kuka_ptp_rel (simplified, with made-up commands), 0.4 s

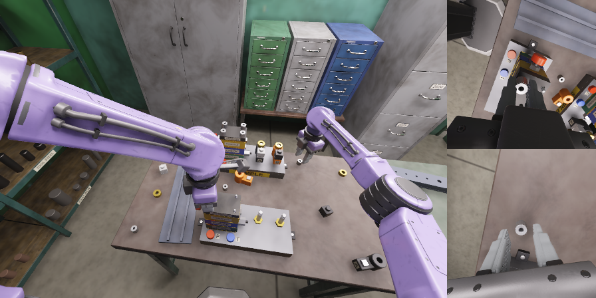R joints 74 24 105 37 -75 -101 -71, 668 -292 49, 0 -1 -100, -90 -43 0, 36. L joints 160 8 39 127 -12 -52 169, 348 66 211, 0 0 -100, 98 18 0, 19. Torso joints 796. Base. Camera 129 6 670, 67 5 -74, 8 -100 0

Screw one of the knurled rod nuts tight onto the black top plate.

R: PTP_REL {A1 0.07, A2 -0.43, A3 0.00, A4 -0.76, A5 -0.05, A6 0.07, A7 -0.34}
L: PTP_REL {A1 -4.12, A2 3.81, A3 2.30, A4 -0.05, A5 -6.88, A6 -2.10, A7 -15.13}
L: GRIP(0.0)
